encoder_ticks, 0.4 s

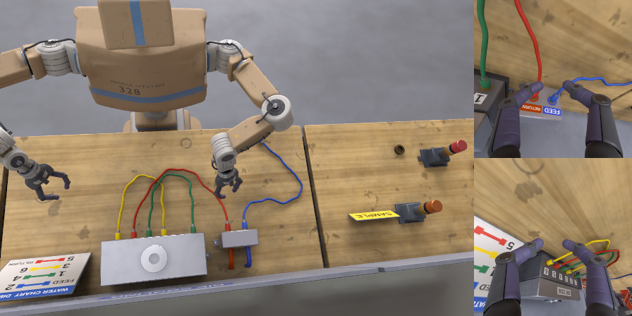R joints 118 67 -124 116 -53 6 0, 400 -334 140, 27 31 -91, -75 66 0, 31, tips 0 -24 146, 0 23 146. L joints 110 30 -118 109 -72 -10 103, 446 275 126, 32 15 -94, -43 90 0, 31, tips 0 24 146, 0 -24 146. Torso joints 557. Base. Camera 714 92 1426, -30 17 -94, 10 98 14
3391,2809,636,3365,1440,2116,2053,31,0,-24,146,0,23,146,3298,2388,709,3293,1226,1931,3218,31,0,24,146,0,-24,146,557,0,0,2048

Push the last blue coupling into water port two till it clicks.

3392,2809,636,3365,1440,2116,2053,31,0,-24,146,0,23,146,3323,2484,697,3350,1244,1988,2934,31,0,24,145,0,-24,146,557,0,0,2048
